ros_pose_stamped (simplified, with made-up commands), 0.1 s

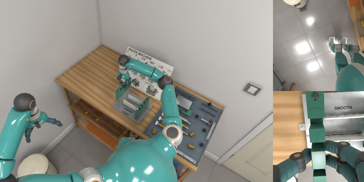R 569 -224 201, -2 -1 -100, -90 -43 2, 12, tips 0 -15 145, 12 14 146, -12 14 146. L 331 330 408, 0 0 -100, 0 -100 0, 126, tips 0 75 145, 12 -74 147, -12 -74 147. Base. Camera -221 211 1249, 52 -36 -78, -51 -86 6
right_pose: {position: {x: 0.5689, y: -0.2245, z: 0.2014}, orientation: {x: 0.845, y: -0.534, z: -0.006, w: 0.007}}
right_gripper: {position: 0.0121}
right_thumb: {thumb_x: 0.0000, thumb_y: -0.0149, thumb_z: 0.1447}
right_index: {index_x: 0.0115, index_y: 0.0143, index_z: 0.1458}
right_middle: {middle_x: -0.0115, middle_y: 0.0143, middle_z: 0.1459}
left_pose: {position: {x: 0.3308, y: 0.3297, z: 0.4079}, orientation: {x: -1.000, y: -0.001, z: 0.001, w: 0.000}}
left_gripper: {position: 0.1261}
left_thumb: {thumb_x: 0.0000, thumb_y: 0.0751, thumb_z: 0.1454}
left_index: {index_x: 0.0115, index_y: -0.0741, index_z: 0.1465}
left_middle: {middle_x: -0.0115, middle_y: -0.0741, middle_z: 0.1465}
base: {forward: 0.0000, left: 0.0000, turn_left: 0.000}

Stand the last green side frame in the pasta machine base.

right_pose: {position: {x: 0.5689, y: -0.2245, z: 0.1914}, orientation: {x: 0.846, y: -0.534, z: -0.006, w: 0.007}}
right_gripper: {position: 0.0000}
right_thumb: {thumb_x: 0.0000, thumb_y: 0.0050, thumb_z: 0.1348}
right_index: {index_x: 0.0115, index_y: -0.0014, index_z: 0.1391}
right_middle: {middle_x: -0.0115, middle_y: -0.0026, middle_z: 0.1384}
left_pose: {position: {x: 0.3306, y: 0.3299, z: 0.4078}, orientation: {x: -1.000, y: -0.001, z: 0.001, w: 0.000}}
base: {forward: -0.0001, left: -0.0001, turn_left: 0.000}
